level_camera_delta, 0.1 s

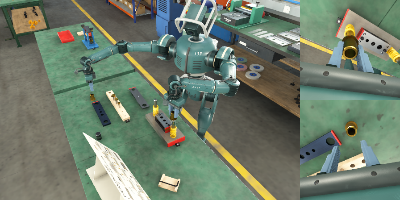R -462 954 1429, 1 100 0, -20 0 98, 47. L 97 862 997, 0 100 0, -67 0 74, 29. Base. Camera 1067, -2 61 80, 100 4 0

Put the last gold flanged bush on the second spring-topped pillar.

R486526505500500501500 L500500500500500500472 B500500500
